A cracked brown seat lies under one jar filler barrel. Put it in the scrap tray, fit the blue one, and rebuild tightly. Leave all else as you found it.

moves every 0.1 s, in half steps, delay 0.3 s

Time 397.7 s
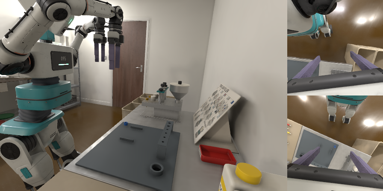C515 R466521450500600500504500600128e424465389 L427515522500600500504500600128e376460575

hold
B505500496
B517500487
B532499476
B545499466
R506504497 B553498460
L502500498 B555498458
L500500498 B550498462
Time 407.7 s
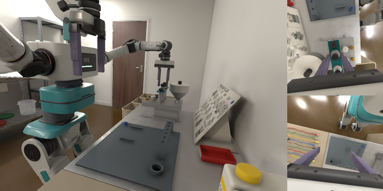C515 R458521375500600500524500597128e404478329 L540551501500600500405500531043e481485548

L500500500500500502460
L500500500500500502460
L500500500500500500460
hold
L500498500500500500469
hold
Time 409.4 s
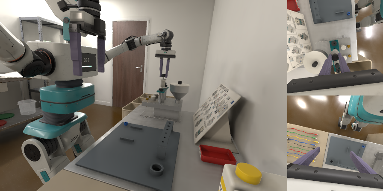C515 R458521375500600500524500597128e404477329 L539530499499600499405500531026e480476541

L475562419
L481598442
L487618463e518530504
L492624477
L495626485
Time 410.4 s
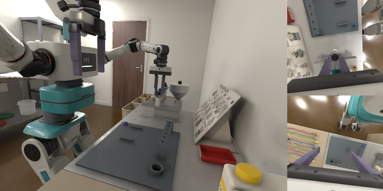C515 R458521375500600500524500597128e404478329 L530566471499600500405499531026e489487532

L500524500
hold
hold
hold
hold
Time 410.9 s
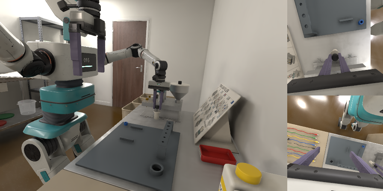C515 R458521375500600500524500597128e404478329 L530582471499600500405500531026e491492531

L498512500
L498524502
L500526502
L500520500
L500512500
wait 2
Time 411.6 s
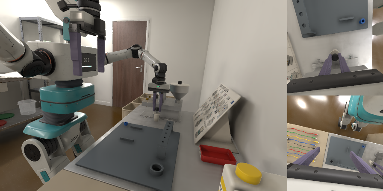C515 R458521375500600500524500597128e404478329 L530586471499600500405499531026e492494531

hold
hold
L500498500500500500517
hold
hold
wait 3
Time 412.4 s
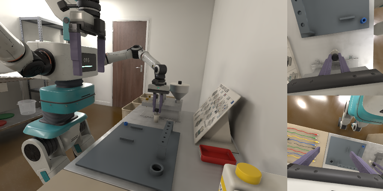C515 R458521375500600500524500597128e404478329 L530587471499600500405499531026e492494531

L500498500
L500482500
L500460500
L500434500
L502414502
L503396510e479454508
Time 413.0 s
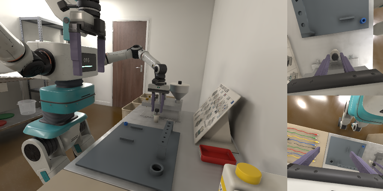C515 R458521375500600500524500597128e404478329 L530584471499600500405500531043e491492531

L506382521e475450512
L513380535e474458518
L517390552e476468522
L525412575e475480530
L531436595
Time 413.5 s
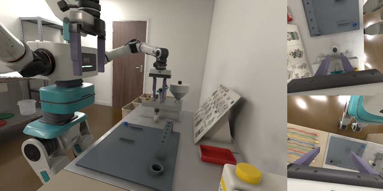C515 R458521375500600500524500597128e404477329 L531557474500600500405500531043e486481535

L536466612
L537490618
L537508618
L536520608e491518531
L527534577
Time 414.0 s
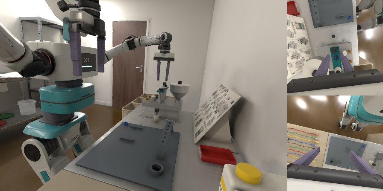C515 R458521375500600500524500597128e404478329 L539539499499600499405500532043e480481546

L514544544
L506546519
L502540504
L500524498
hold
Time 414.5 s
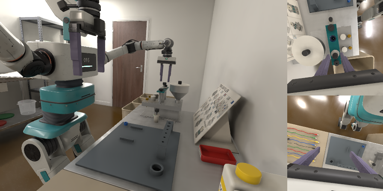C515 R458521375500600500524500597128e404478329 L546547520499600499405499532043e479486553

hold
hold
L500500500500500500460
L500500500500500500460
L500500500500500500460
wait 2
L500500500500500500472
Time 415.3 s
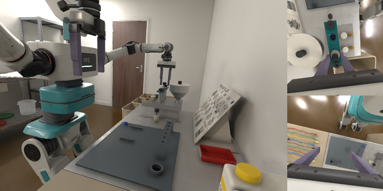C515 R458521375500600500524500597128e404478329 L546551520500600500405500531043e479487553

hold
hold
L500488500
L500468500
L500450500
L500442500
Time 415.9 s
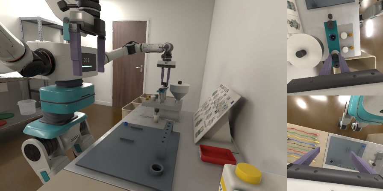C515 R458521375500600500524500597128e404478329 L546551520499600500405499531026e479487553

L500438500
L500436500
L499430486
L501422466e507462452
L504428434
